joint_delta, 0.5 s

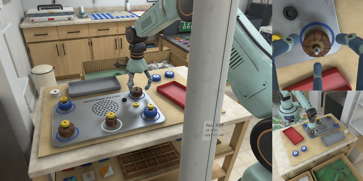R joints -28 40 73 -5 58 63, 513 286 65, 0 0 -100, 84 -54 -1, 73, tips 0 -44 146, 39 22 147, -38 22 147. Torso joints 225. Base. Camera -303 317 524, 86 -3 -50, -4 -100 0

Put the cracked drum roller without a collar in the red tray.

R502518506498476501482t500509490i492496490m508496490
